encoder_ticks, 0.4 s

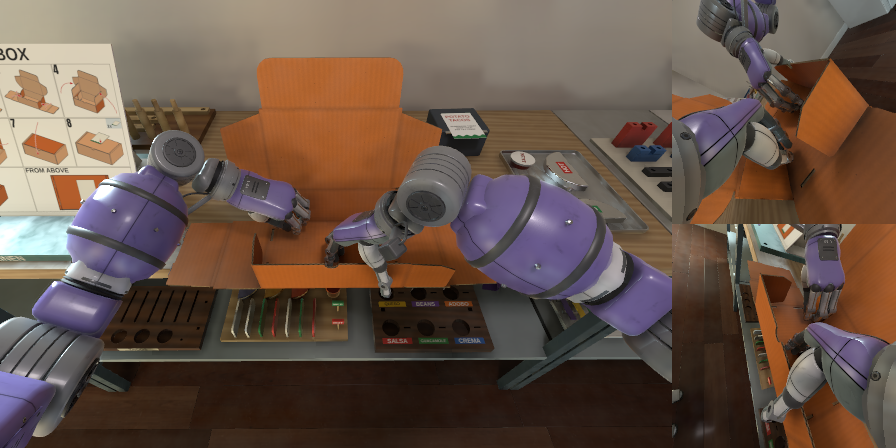R joints 75 35 -59 112 58 -78 15, 445 -36 869, -18 -8 -98, 63 76 -18, 96, tips 16 -8 123, 21 106 124, 4 107 125, -13 107 121. L joints 64 24 -24 82 81 -83 -85, 549 85 871, 28 -26 -92, 23 95 -20, 4, tips 15 -38 124, 21 -56 126, 4 -56 125, -12 -57 121. Torso joints 421. Base. Head 0 48. Camera 167 0 1301, 67 0 -74, 0 -100 0
2904,2443,1381,3319,2710,1159,2219,96,16,-8,123,21,106,124,4,107,125,-13,107,121,2775,2321,1775,2978,2967,1106,1085,4,15,-38,124,21,-56,126,4,-56,125,-12,-57,121,421,0,0,2048,2048,2593

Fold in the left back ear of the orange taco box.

2907,2434,1372,3297,2717,1145,2216,96,16,-8,124,21,106,124,3,109,126,-12,107,121,2753,2326,1814,2954,3024,1102,1064,3,15,-38,124,21,-56,126,4,-56,126,-13,-57,122,421,0,0,2048,2049,2593
